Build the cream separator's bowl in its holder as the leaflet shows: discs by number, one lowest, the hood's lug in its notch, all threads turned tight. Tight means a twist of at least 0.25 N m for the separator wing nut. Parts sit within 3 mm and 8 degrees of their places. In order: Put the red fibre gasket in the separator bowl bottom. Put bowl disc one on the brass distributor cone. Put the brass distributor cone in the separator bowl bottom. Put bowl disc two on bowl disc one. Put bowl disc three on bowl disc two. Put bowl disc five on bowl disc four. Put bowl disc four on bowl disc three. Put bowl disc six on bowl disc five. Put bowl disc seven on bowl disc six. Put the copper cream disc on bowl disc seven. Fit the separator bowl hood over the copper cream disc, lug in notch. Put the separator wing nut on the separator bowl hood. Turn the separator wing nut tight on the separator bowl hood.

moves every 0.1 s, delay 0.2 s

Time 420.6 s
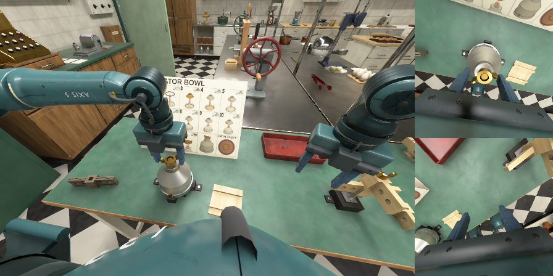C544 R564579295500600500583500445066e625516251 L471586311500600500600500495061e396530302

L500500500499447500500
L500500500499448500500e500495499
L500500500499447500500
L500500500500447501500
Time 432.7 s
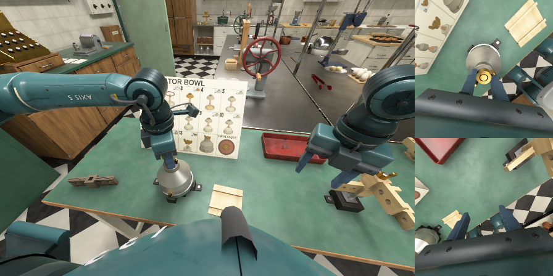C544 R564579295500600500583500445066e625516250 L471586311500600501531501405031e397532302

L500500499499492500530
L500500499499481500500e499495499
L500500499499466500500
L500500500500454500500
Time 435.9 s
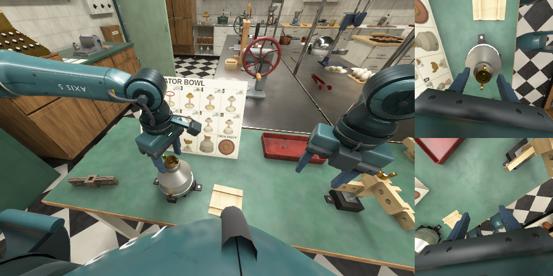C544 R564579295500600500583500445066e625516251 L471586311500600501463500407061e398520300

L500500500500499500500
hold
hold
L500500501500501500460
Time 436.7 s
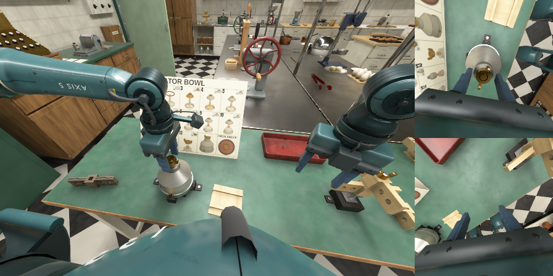C544 R564579295500600500583500445066e625516250 L472586311500600500480500402046e398519300

L500500500500523500467
L500500500500537500500
L500500500501547500500e499503501
L500500500501551499500
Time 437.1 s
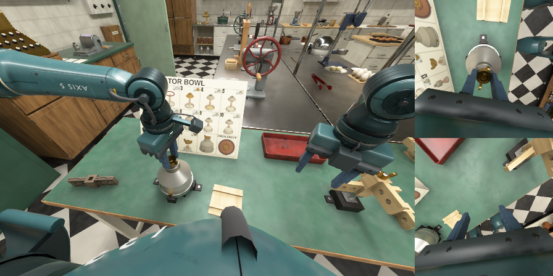C544 R564579295500600500583500445066e625516250 L472586311500600500455500411031e398520300

L500500500501552499500
L500500500501552499500e500503500
L501500501501552499500
L501500501501552499500
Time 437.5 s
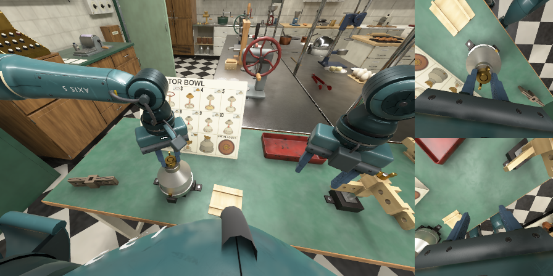C544 R564579295500600500583500445066e625516251 L471586311499600500406499467031e398523301

L501500501501552498500
L501500501501553498500e498503499
L501500500501552498500
L501500500500552499500
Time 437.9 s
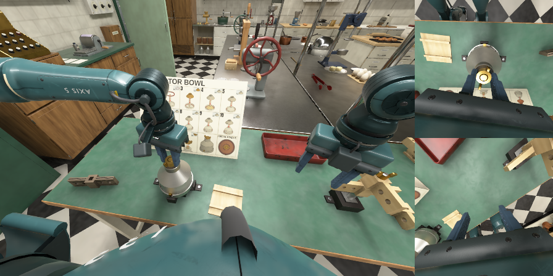C544 R564579295500600500583500445066e625516251 L471586311499600500410499544031e398524301

L501500500500552499500
L501500500500552499500e499503500
L502500500500553499500
L502500500500553499500
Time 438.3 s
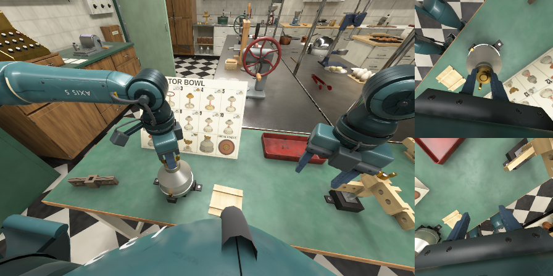C544 R564579295500600500583500445066e625516251 L471587311499600500478500598031e397526301

L501500500500552499500e500503500
L501500500500552498500
L501500500500552499500
L501500499501552499500
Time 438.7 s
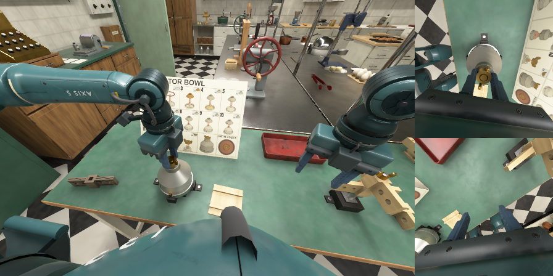C544 R564579295500600500583500445066e625516251 L471587311499600500546501589031e397527302

L501500499501553499500e500502500
L501500499501553499500
L501500500500552499500
L501500500500552499500e499504500
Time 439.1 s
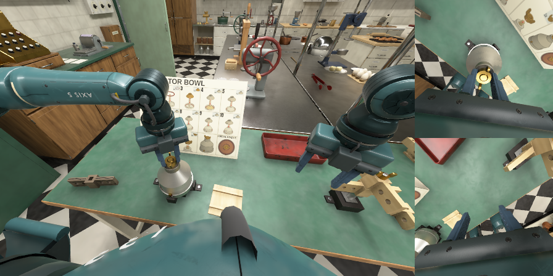C544 R564579295500600500583500445066e625516251 L471587311499600500598501520031e397529302

L501500499500552498500
L501500499500552498500e499502499
L500500499500553499500
L500500499500552499500
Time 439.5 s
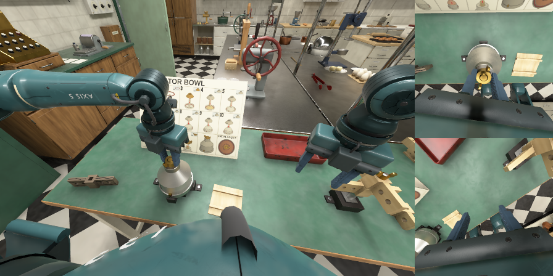C544 R564579295500600500583500445066e625516250 L472587312499600500588501453031e397531302

L500500499500548499500
L500500499500530500500
L500500500500511500500
hold
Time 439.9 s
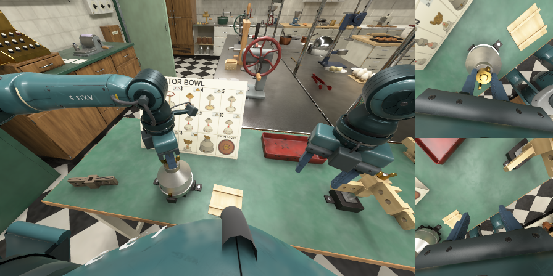C544 R564579295500600500583500445066e625516250 L472587311500600500535500406030e397532302

hold
L500500500500491500531e499495499
L500500500500481500500
L500500500499466500500
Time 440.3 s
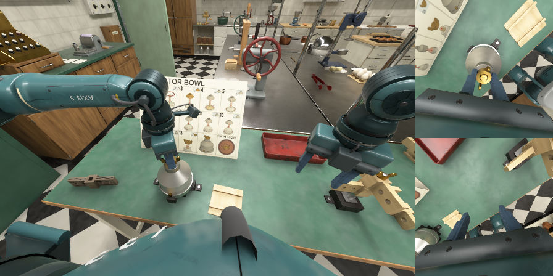C544 R564579295500600500583500445066e625516251 L472587311500600500532500405032e397533302

L500500500499454500500
L500500500500448500500
L500500500500447500500e500495499
L500500500499447500500
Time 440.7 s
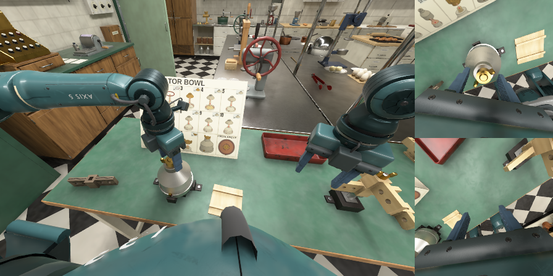C544 R564579295500600500583500445066e625516250 L472587311500600500578500437061e397531302

L500500500499447500500
L500500500499446500500
L500500500499447500500e500495499
L500500500499447500500
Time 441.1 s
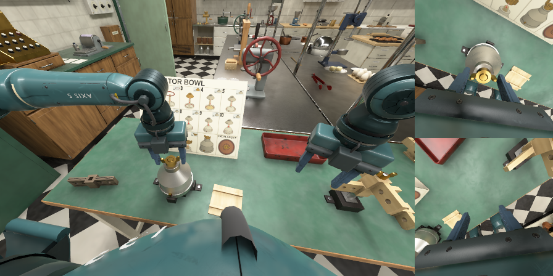C544 R564579295500600500583500445066e625516251 L472587311500600500599500513061e397530302

L500500500500447500500
L500500500499447501500
L500500500499446500500e501494499
L500500500500447500500
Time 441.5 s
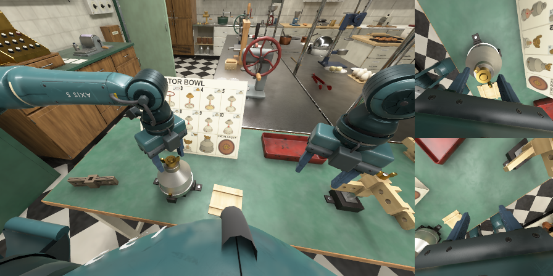C544 R564579295500600500583500445066e625516251 L472587311500600500559500581061e397529302

L500500500500447500500
L500500500499447500500
L500500500499447500500e500495499
L500500500499447501500
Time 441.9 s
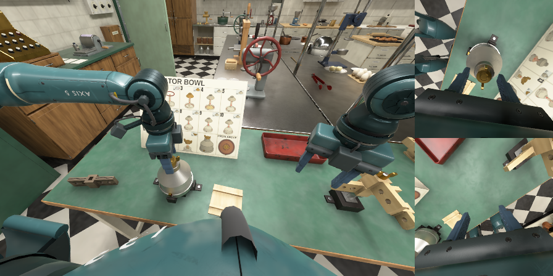C544 R564579295500600500583500445066e625516251 L472587311500600500482500598061e397527301

L500500500499447501500
L500500500500447500500
L500500500500446500500e499493498
L500500500499447500500
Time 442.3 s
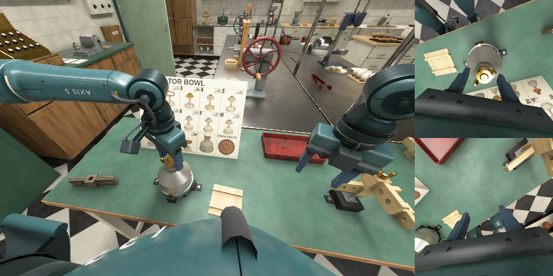C544 R564579295500600500583500445066e625516251 L472587311500600500417500555061e397525301

L500500500499447500500
L500500500499446500500
L500500500499446501500
L500500500499447501500e502491499
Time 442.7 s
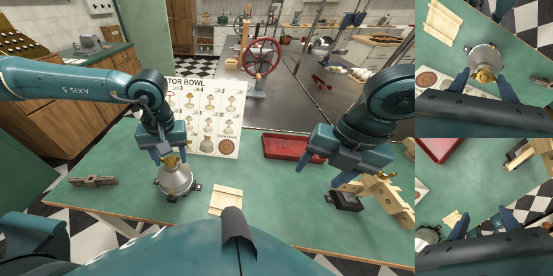C544 R564579295500600500583500445066e625516251 L472587311500600500403500477061e397523301

L500500500500451500500
L500499499500470500500
L500500499500489500500
hold
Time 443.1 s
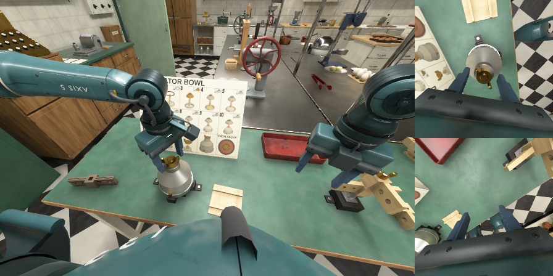C544 R564579295500600500583500445066e625516251 L471587311500600500446500416061e398520300

hold
L500500500500501500460
L500500500500501500460
L500500500500502500460
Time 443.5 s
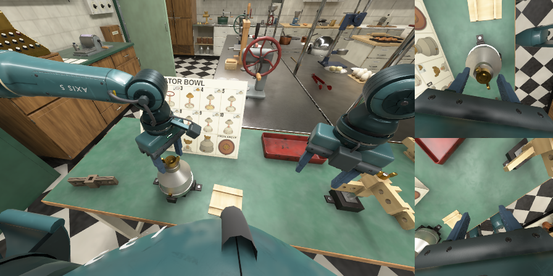C544 R564579295500600500583500445066e625516251 L472587311500600500447500415061e398520300

L500500500500504500460
L500500500500512500461
L500500500500523500500
L500500500500536500500
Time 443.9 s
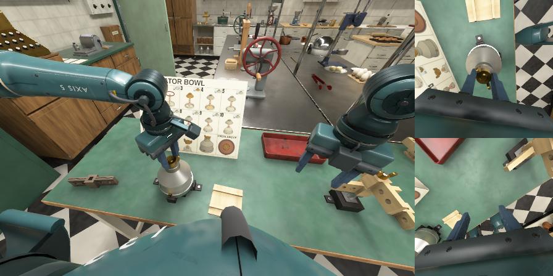C544 R564579295500600500583500445066e625516250 L472587311500600500442500418031e398520300

L500500500501546500500
L500500500501550500500e500503501
L500500500501551499500
L501500500501552499500
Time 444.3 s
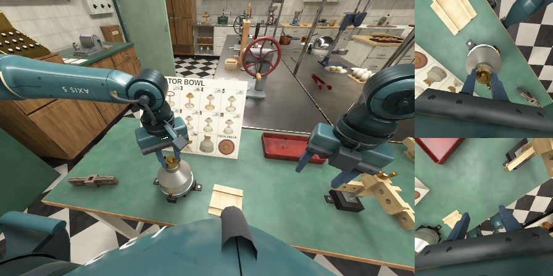C544 R564579295500600500583500445066e625516250 L472587311499600500407499464031e398523301

L501500501501551499500e499503500
L501500501501551499500
L501500500501551499500
L501500500501552498500
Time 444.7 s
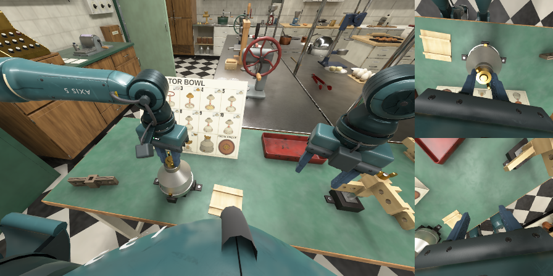C544 R564579295500600500583500445066e625515251 L471587311499600500408499539031e398524301

L502500500501552498500e500503500
L502500500500551499500
L502500500500551499500
L501500500500551499500e500503500
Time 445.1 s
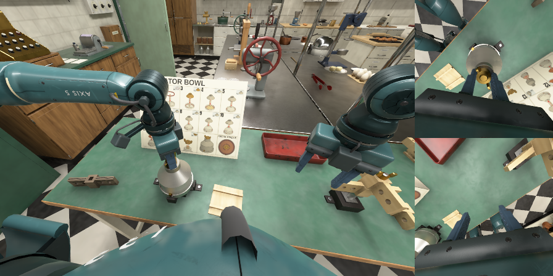C544 R564579295500600500583500445066e625516251 L471587311499600500463499593031e397526301

L501500500500551499500
L501500500501551499500
L501500499501552499500
L501500499501552498500e500502499
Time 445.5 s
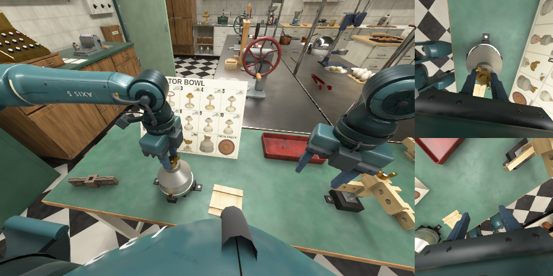C544 R564579295500600500583500445066e625516251 L471587311499600500538501592031e398527302

L502500500500551499500
L502500500500551499500
L501500499501548498500
L501499499501530498500
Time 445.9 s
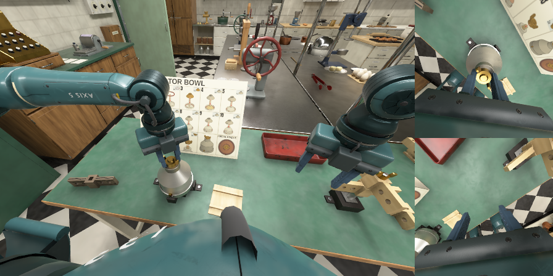C544 R564579295500600500583500445066e625516251 L471587312498600500592502538031e398529302

L501500499500511499500
hold
hold
L501500499500515499500e500497499
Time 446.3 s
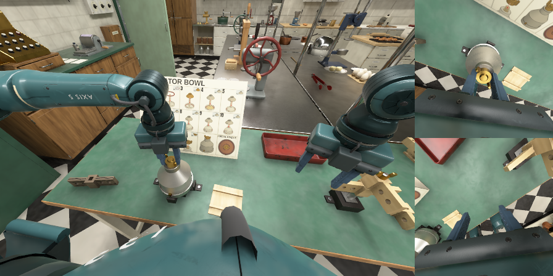C544 R564579295500600500583500445066e625516251 L471587311499600500600501504031e397531302

L501500499500528499500
L501500500500521500500
hold
hold
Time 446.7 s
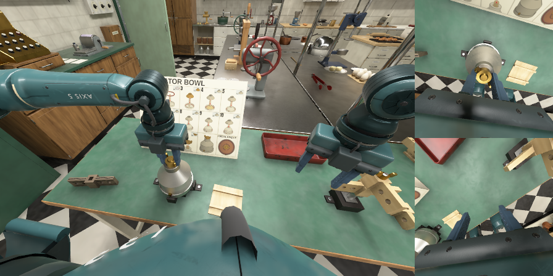C544 R564579295500600500583500445066e625516251 L471587311499600500598501481031e397530302

L501499500501502499535
L501498500501501499500
L501498500500499500500
L499498499500497500500
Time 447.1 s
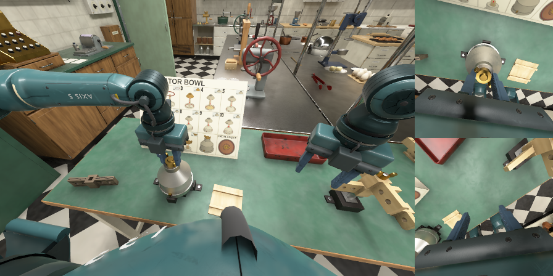C544 R564579295500600500583500445066e625516251 L472587311500600500598500479042e397530302

L497494498500497500500
L495489496
L491482493
L486475490
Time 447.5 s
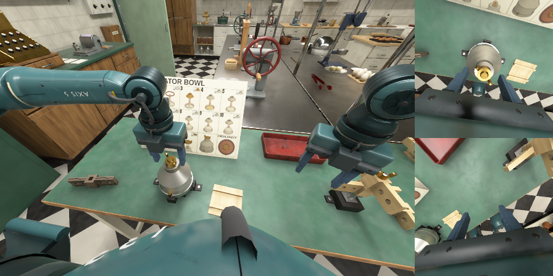C544 R564579295500600500583500445066e625516250 L471585311500600500599500483066e397529302

L482471488
L481469487
L483472488
L486476489
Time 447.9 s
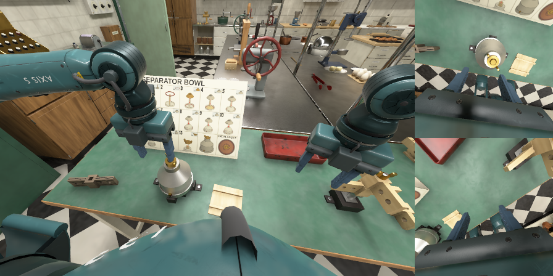C544 R564579295500600500583500445066e625516251 L465573306500600500599500483066e391526296

L489481491e492493489
L491486494e494494491
L494491496e496496494
L497495498
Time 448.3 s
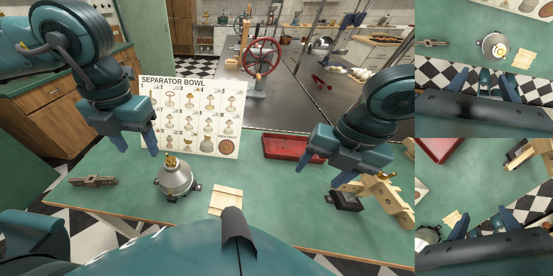C544 R564579295500600500583500445066e625516251 L459563302500600500599500483066e386523290

L499498499
hold
hold
hold
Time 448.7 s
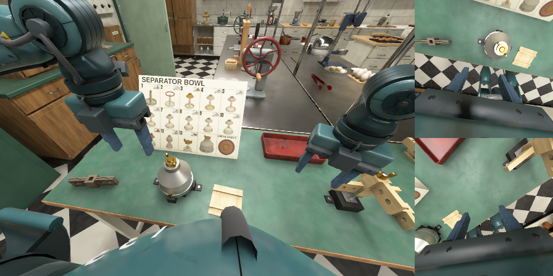C544 R564579295500600500583500445066e625516251 L457561301500600500599500483066e385522288

hold
hold
hold
hold
